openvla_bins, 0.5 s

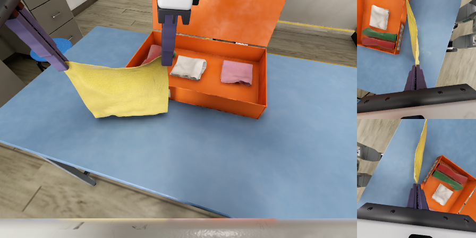R -27 -139 382, -11 50 86, -10 -87 49, 2. L -259 -123 366, 12 48 87, 9 87 -49, 2. Base. Head 0 55. Camera 461, 0 -57 -82

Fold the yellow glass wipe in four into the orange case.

130 151 130 137 128 128 0 130 151 130 136 127 128 0 128 128 128 128 128
